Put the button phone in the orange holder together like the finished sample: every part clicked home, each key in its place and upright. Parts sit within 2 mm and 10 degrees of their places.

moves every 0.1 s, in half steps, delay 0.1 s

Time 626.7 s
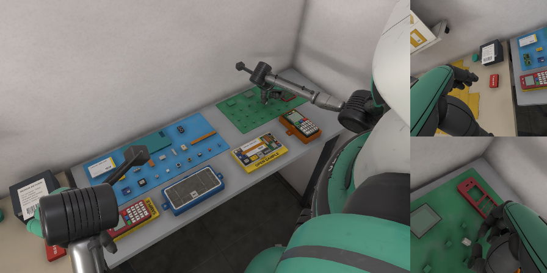C549 R561700467501600500572500570003t518534607i518560608m506543574r490540566l479539560e601639388 L449618301500600500583500445096t515512623i521394624m504394625r488393622l472396602e490618220

R496516502
R498508499
R497500495
R495498493
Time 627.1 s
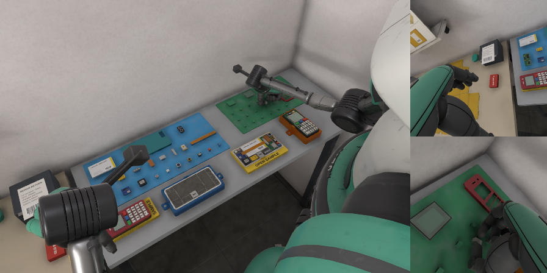C549 R559703467501600500572500569003t518534607i518560608m506543574r490540566l479539560e599639388 L449618301501600500583500445096t515512623i521394624m504394625r488393622l472396602e490618220

R494498495
R492498493
R492496493
R495498496
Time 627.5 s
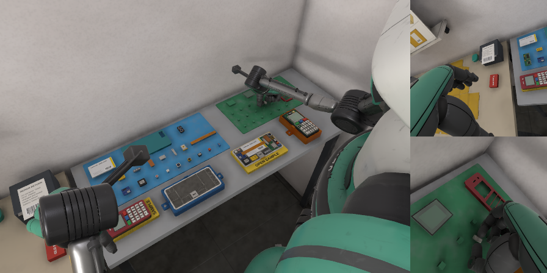C549 R558702466501600500572500569003t518534607i518560608m506543574r490540566l479539560e599640388 L449618301501600500583500445096t515512623i521394624m504394625r488393622l472396602e490618220

hold
hold
hold
R501490498t500498500i500502500
R501482498500498500500
